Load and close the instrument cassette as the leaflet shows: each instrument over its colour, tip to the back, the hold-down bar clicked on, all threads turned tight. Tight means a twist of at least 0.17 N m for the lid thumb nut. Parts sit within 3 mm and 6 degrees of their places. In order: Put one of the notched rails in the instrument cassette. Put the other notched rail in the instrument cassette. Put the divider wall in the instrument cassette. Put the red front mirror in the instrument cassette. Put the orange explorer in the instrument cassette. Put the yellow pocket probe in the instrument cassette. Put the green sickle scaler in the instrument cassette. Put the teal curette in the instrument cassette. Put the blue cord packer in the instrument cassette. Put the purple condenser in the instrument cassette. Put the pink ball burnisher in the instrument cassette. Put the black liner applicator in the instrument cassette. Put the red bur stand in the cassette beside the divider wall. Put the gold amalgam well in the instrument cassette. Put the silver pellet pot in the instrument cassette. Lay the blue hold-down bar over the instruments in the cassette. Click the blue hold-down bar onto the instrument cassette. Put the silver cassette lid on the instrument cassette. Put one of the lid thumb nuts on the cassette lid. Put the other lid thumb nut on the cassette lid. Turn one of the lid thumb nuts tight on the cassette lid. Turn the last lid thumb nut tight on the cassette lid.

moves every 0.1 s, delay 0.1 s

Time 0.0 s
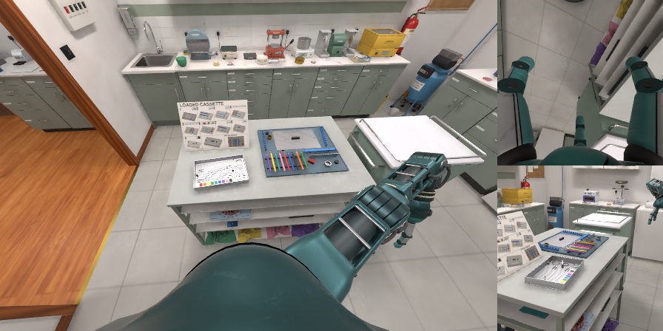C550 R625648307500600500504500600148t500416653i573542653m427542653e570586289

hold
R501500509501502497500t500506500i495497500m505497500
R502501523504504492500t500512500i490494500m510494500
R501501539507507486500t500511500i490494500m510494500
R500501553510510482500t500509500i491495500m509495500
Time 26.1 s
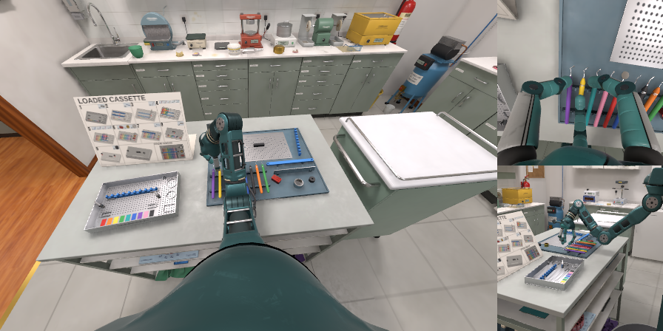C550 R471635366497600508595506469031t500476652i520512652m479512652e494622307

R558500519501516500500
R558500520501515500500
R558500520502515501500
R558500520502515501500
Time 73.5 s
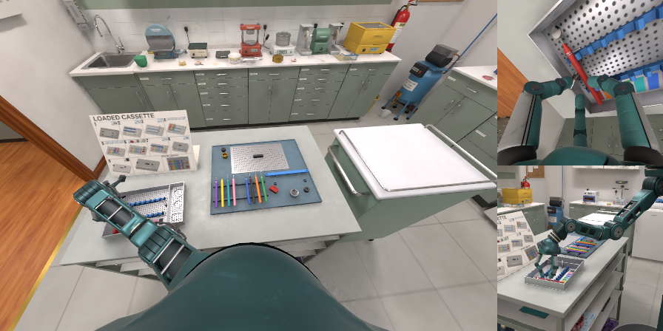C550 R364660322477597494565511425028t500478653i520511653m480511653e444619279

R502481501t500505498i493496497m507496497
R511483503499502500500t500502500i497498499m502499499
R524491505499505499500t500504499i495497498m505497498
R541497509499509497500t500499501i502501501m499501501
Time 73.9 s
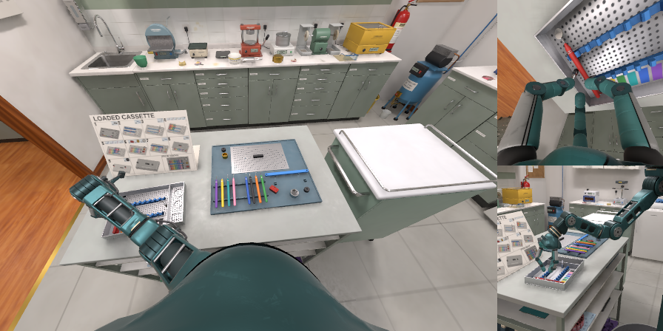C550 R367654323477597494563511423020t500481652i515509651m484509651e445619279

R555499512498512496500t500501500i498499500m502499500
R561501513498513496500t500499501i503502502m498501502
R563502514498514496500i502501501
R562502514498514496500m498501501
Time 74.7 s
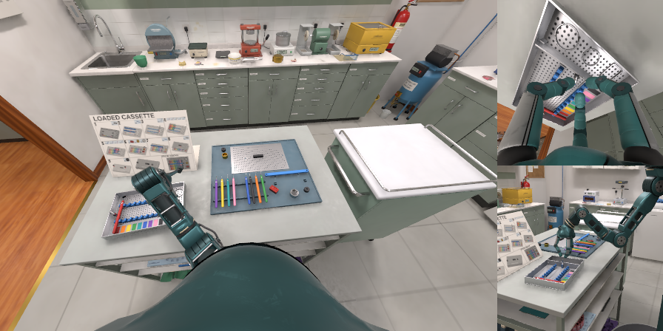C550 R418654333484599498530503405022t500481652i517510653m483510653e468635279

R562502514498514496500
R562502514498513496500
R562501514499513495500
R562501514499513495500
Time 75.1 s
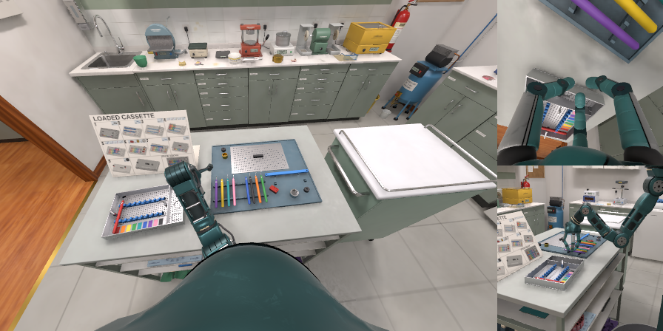C550 R449655340490599498508499400022t500481652i517510653m483510653e481640279

R561501514498513496500
R561502514498514496500
R562501514499514496500
R561501514499513496500
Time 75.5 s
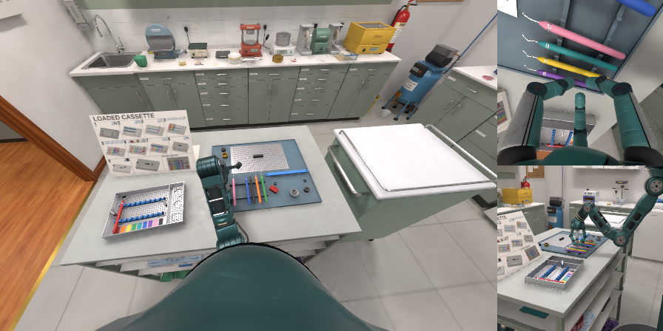C550 R472655345494600497489496401022t500481652i517510653m483510653e488640281

R561501514498513496500
R561501514498513496500
R559501513499513496500
R549501511499511496500
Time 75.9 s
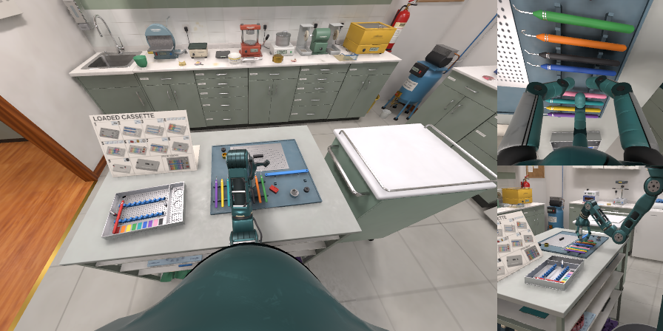C550 R500656351498600495470495405022t500481652i517510653m483510653e497639285

R536501508500508497500
R520500504500504498500
hold
hold
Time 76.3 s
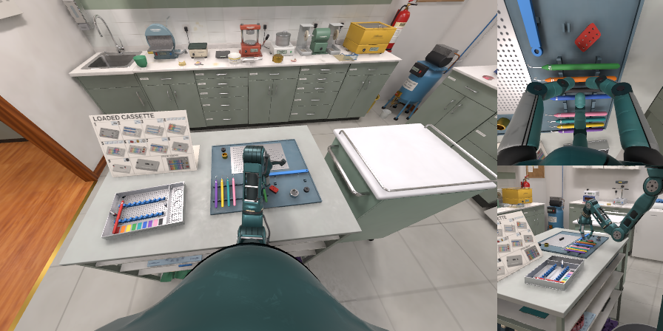C550 R513656353500600494460495408022t500481652i517510653m483510653e503638288

hold
R500509501
R500517501
R500518500
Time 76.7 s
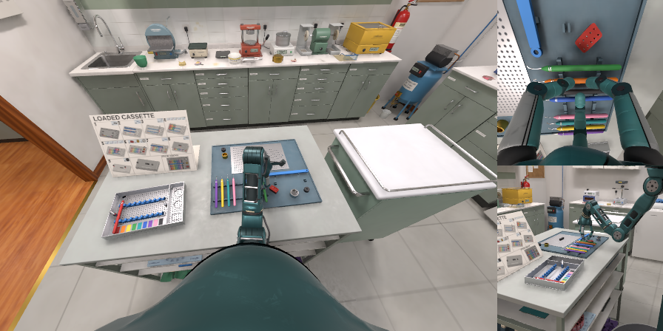C550 R513659354501600494460495408022t500481652i517510653m483510653e503638288

R500515499
R499512500
R499509500
R499506500
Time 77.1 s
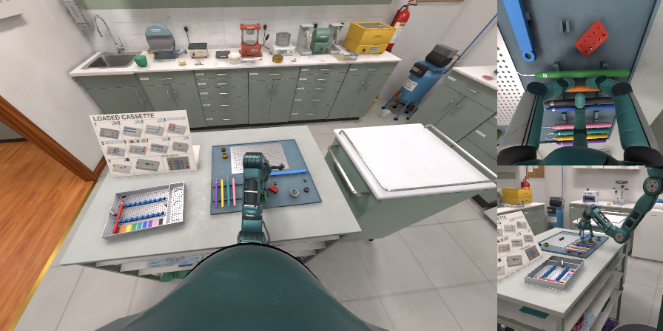C550 R513665354501600494460495408022t500481652i517510653m483510652e503640284

hold
hold
Rm498501501
Rm503498500
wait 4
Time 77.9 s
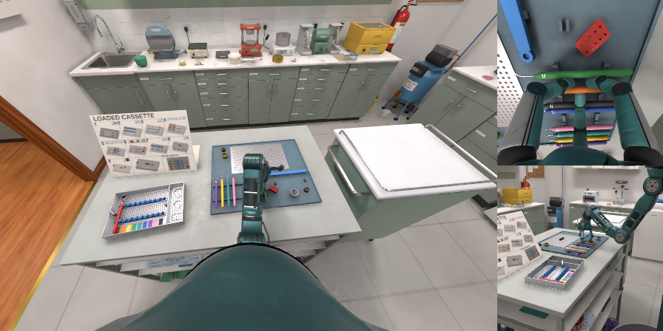C550 R513666354501600494460495408020t500481653i517510653m487508652e503640284

Rm502499500
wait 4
R500486500
R499473499
R492474499
R481482496
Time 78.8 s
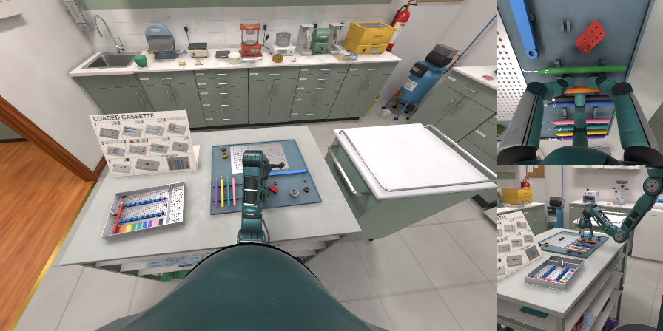C550 R512658353501600495460495408020t500481653i517510653m486508653e502638287

R463490493500499502500
R448496490
R441499488499499502500m503498500
R440499488499498503500
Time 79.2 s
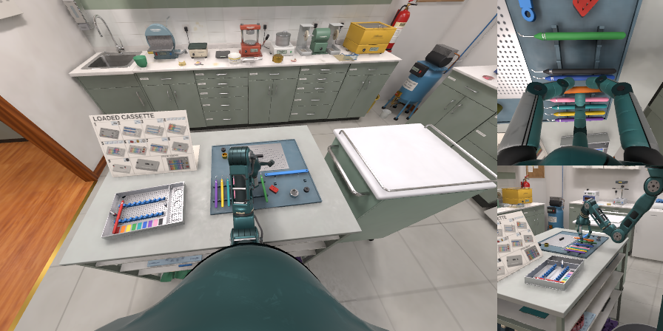C550 R497655351499600495461495408020t500481653i517510653m486508653e496638287

R441500488499498503500
R442501487499499503500
R442501487499499503500
R441500488
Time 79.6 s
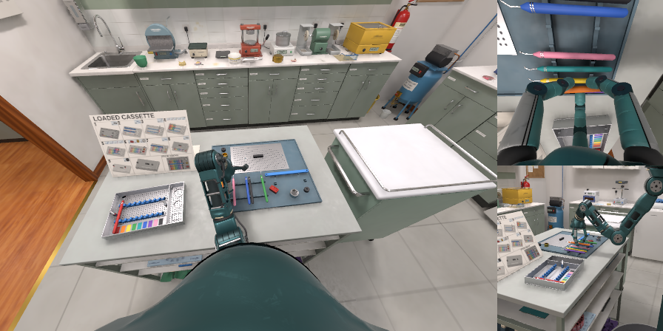C550 R471655345496600494464493407020t500481653i517510653m487508654e485638285

R441500487500499503500
R442500487500499503500
R442499487499499503500
R442499487499499503500
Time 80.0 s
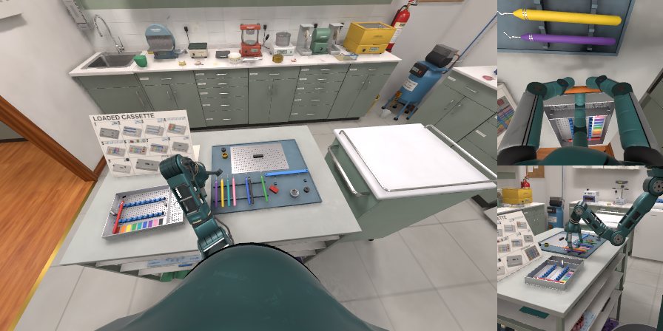C550 R445655340493600493465491407020t500481653i517510653m487508654e474635284

R441499486500499503500
R441499486500499503500
R442499487500499503500
R442499487500499503500
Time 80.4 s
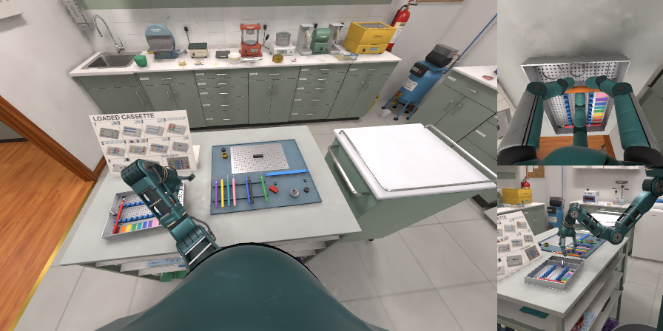C550 R419655334489599493467489406020t500481653i517510653m487508654e461629283

R442499487
R442500487499499502500
R441501487499499502500
R443502487500499502500
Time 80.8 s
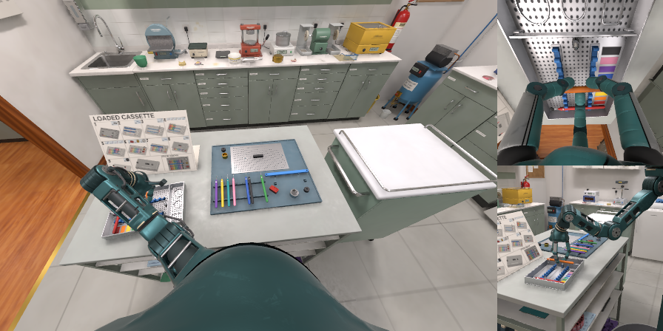C550 R393655328487599492469488406020t500481653i517510653m487508654e446619282

R453502489
R465501493500500502500
R481500497
hold
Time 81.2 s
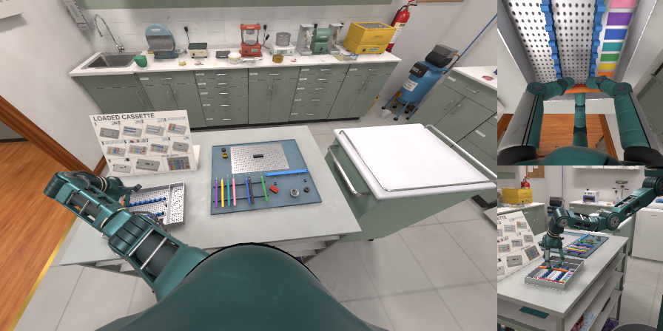C550 R373656324485599491470487406020t500481653i517510653m487508654e434603281

hold
hold
hold
hold
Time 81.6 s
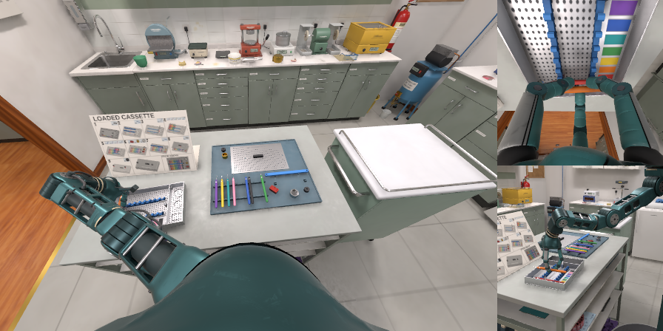C550 R371656324485598491470487406020t500481653i517510653m487508654e433601281

R500507500
R500514500
R500516500501499501500
R500515500
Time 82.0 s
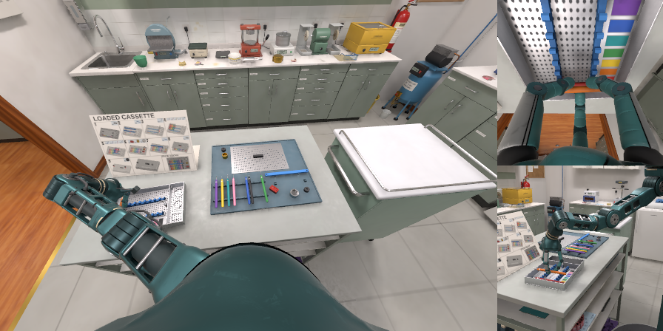C550 R371660324484598491470487406020t500481653i517510653m487508654e433602281

R500513499
R500509500
R500505500
hold
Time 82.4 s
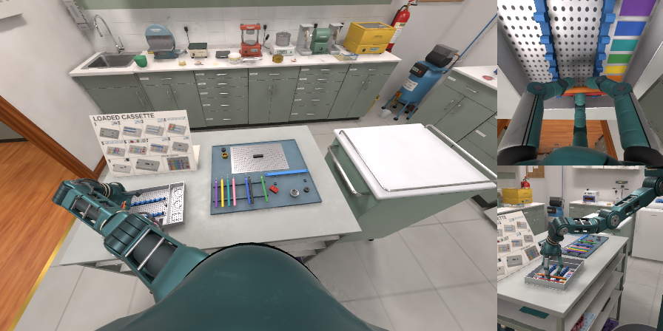C550 R371664324484598492471487405020t500481653i517510653m487508654e433603281

hold
Rm502499499
Rm501500500
Rt500499500m499500500
Rt500498500i501501500m499501500
Rt500497500i502501500m498501500
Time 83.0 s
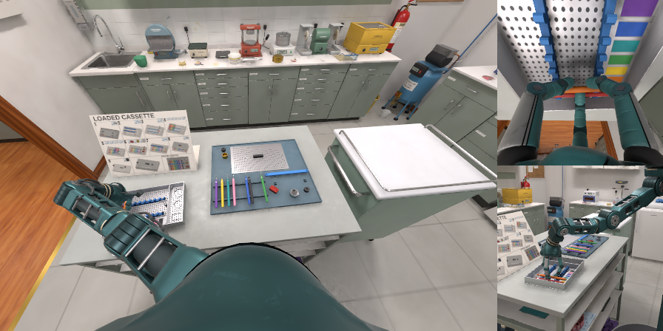C550 R371665324484598492471487405021t500480653i517510653m486508654e433603281

R500500500t500497500i503502500m497502500
Rt500497500i504503500m496502500
Ri505503500m496503500
Rt500501500m495503501
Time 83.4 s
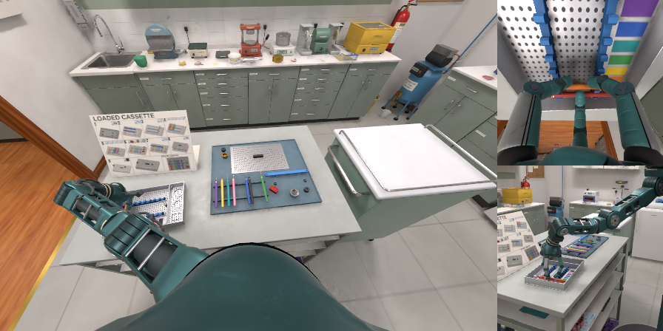C550 R371665324484598492471487405025t500476653i519511652m485509653e433603281

Ri504502501
hold
Ri503502501m496502501
R501501500
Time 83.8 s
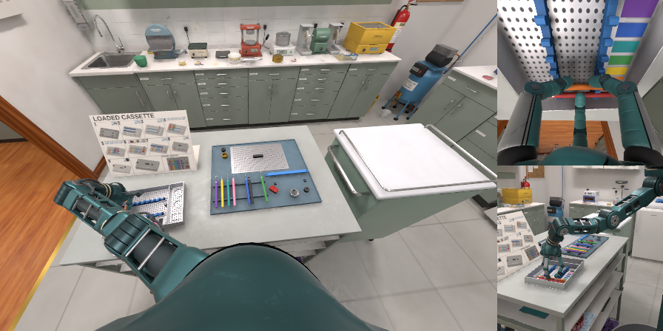C550 R371665324484598492471487405028t500478653i522513652m483510653e433603281

R501500500i502501501
R501497500m497502502
R500489500i499499500
R500483500i498499500m500500501
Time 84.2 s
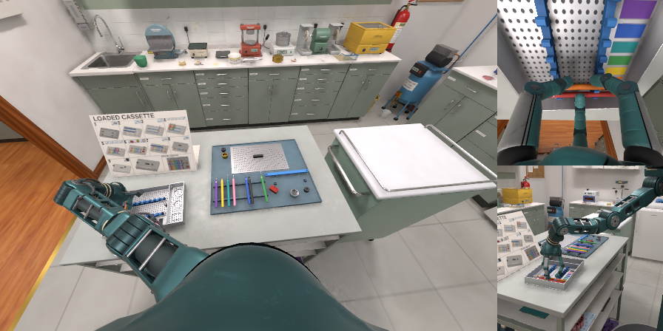C550 R371664324484598492471487405032t500478653i524514653m480511655e434604281

R500487500i497498500m501500499
Ri496498500m500500498
Rm500500498
hold
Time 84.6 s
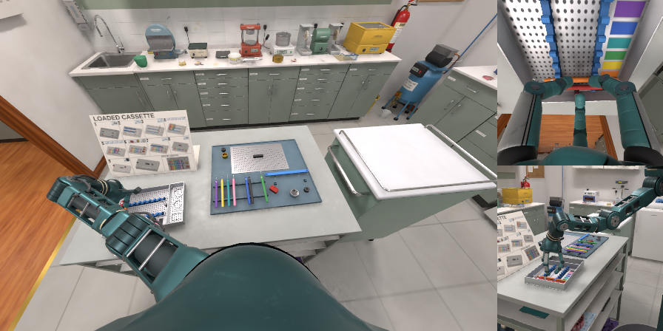C550 R371659324484598492471487405029t500478653i520512653m481511654e434604281

R500498500t500503500i497498499m503498499
R500492500t500504499i495497498m506497498
R502487500t500502500i498499500m502499500
R510489503500501499500
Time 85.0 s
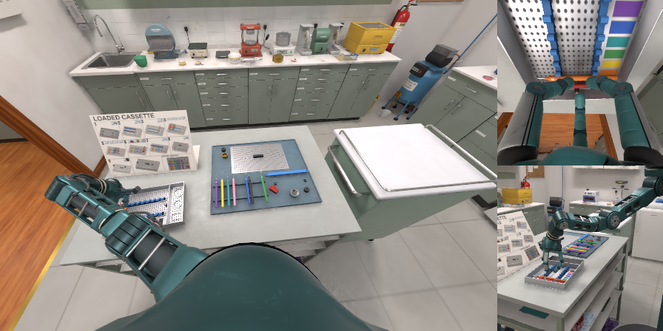C550 R371656324484598492471487405021t500481652i516509652m484509652e434604281

R522494506
R538498510500501498500
R551500513501501497500
R557501514501501497500
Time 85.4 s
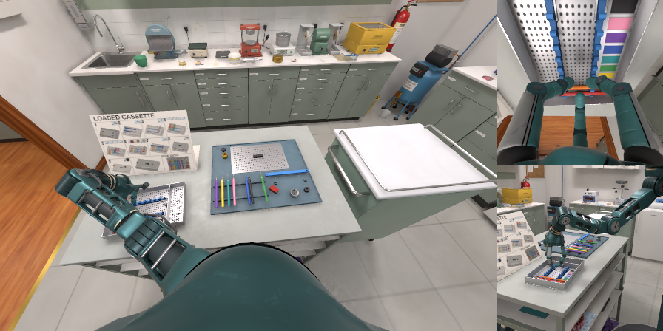C550 R384655327486599493469488406023t500480653i517510653m483510653e439611281

R558501514501502497500
R558501515501502497500
R557501515501501496500
R557502515501501496500
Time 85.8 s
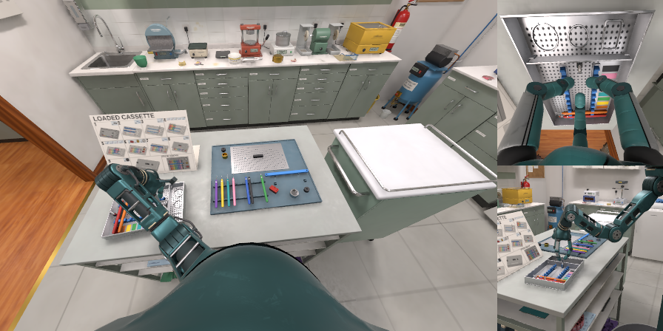C550 R412655334490599495466492406023t500480653i517510653m483510653e457627282

R557502515501502497500
R557501514501502497500
R557501514501501496500
R556501515501501496500
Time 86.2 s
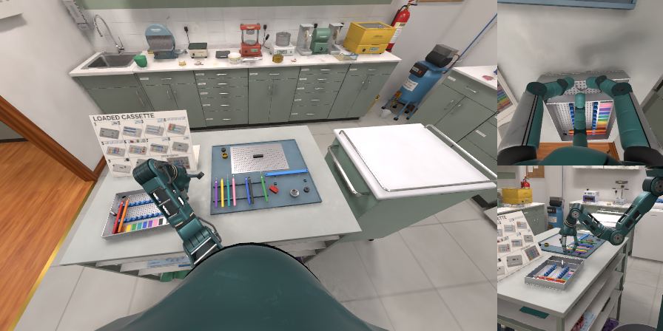C550 R437656340494600497464495407023t500480653i517510653m483510653e469634283

R556501515501502497500
R556501515502502497500
R555501514502502497500
R546501512501501497500
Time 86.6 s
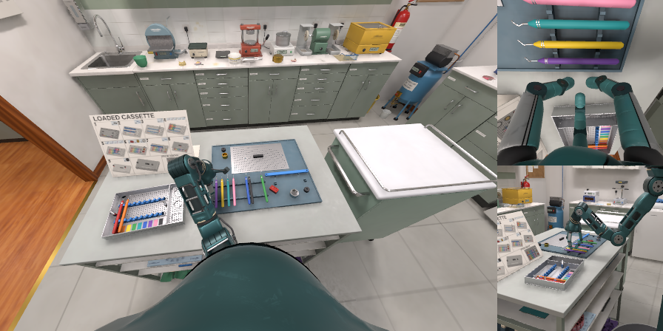C550 R459656346497600499461498408023t500480653i517510653m483510653e478637283

R534501509501501497500
R518500504
R505500501
hold
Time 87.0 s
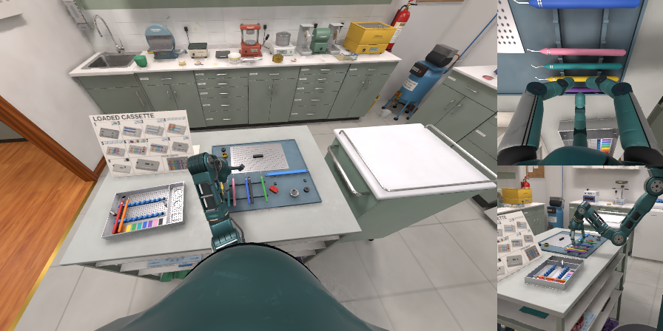C550 R472656349500600500460500408023t500480653i517510653m483510653e484638284

hold
R500508500
R501516501
R501518500
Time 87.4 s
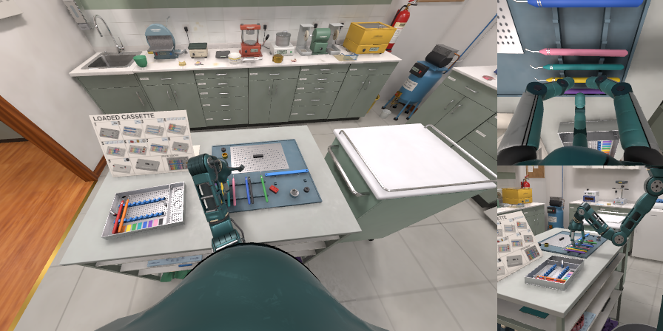C550 R472660349500600500460500408023t500480653i517510653m483510653e485639282

R501514500
R500512500
R499510500
hold
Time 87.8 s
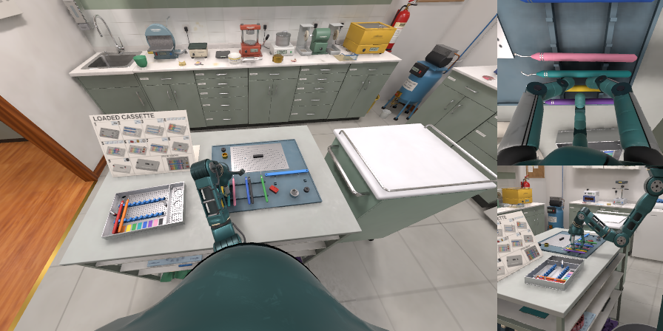C550 R472665349500600500460500408023t500480653i517510653m483510653e486640280

R499502499
Rm499501500
R499501500
Rm503498500
hold
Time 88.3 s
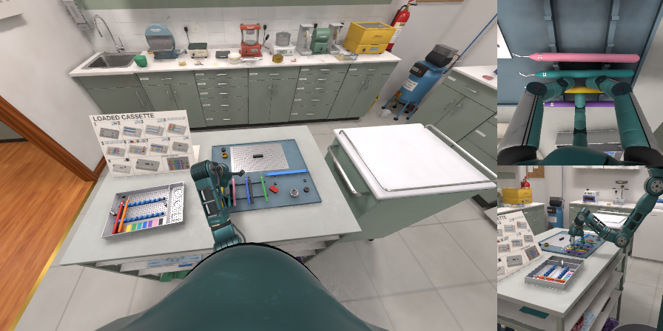C550 R471665349500600500460500408021t500480653i517510653m485509652e486641280

hold
hold
hold
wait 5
R500486500
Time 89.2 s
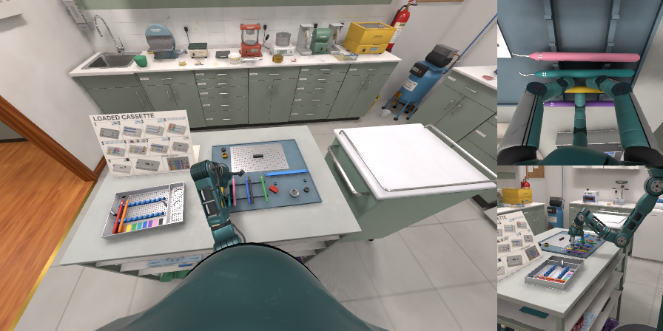C550 R471665349500600500460500408020t500480653i517510653m487508652e486641280

R499473500
R490474498500499500500
R478483494
R460490489499499501500m502499500
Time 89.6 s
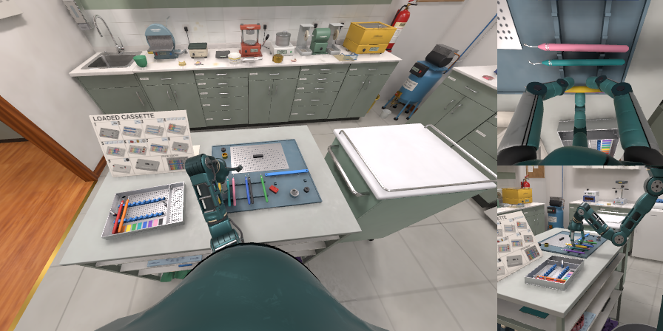C550 R468656348500600500461500408020t500480653i517510653m486508653e484639283

R444496486
R437499484500499502500
R437499484500498502500
R438500484499497502500
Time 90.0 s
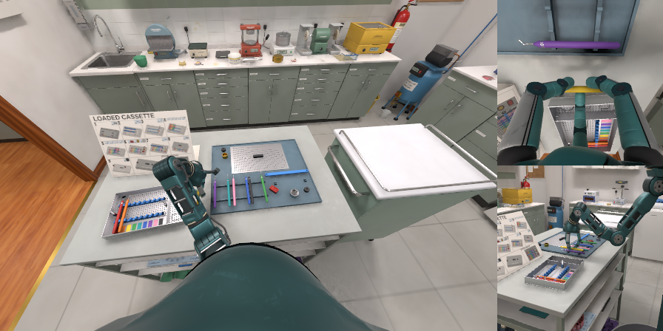C550 R444655342498600500462499408020t500480653i517510653m486508653e473635283

R438500484499498503500
R438500483500498503500
R438499483500498503500
R438500483499498503500
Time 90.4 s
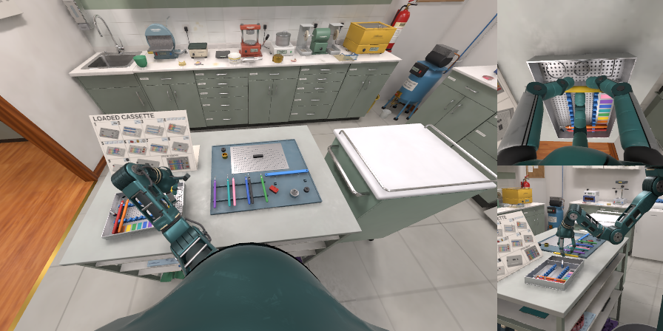C550 R417655335496600499465498406020t500480653i517510653m486508653e459629282

R438500483500498503500
R438500484500498502500
R440501485500499502500
R449501487500499502500
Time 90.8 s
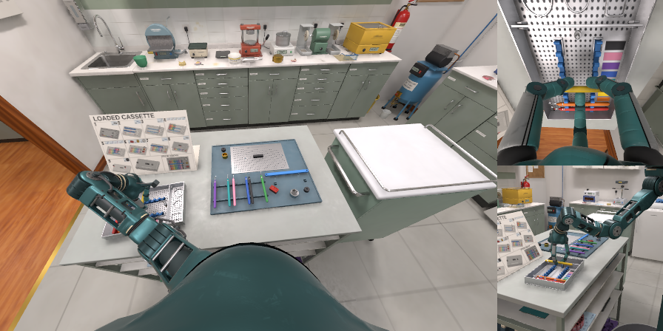C550 R389655328493600498468496405020t500480653i517510653m486508653e444618280

R462501490
R481500496
hold
R501500501
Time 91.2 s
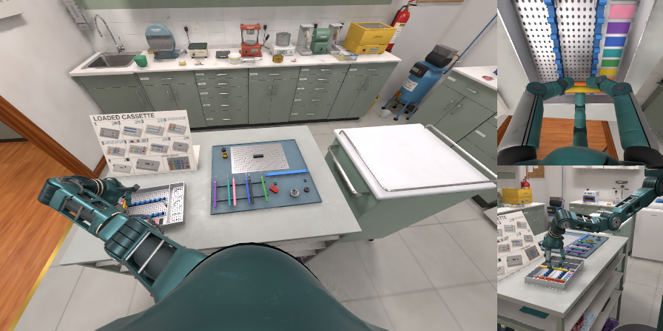C550 R376655324492600498469496405020t500480653i517510653m486508653e434604279

hold
R500501500
R500507500
R500513501
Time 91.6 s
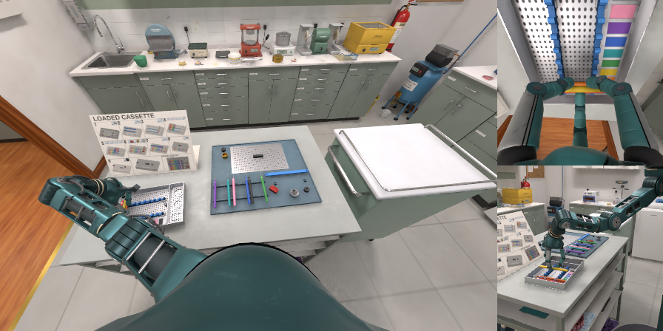C550 R376656324492600498469496405020t500480653i517510653m486508653e434605279

R500516501500500501500
R500515501
R501513500
R500508500
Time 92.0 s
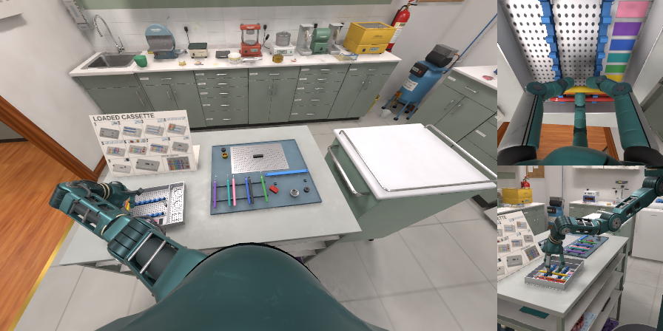C550 R376663325491600498469495405020t500480653i517510653m486508653e434606279

R500504500
R500501500
hold
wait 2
Rm501500500
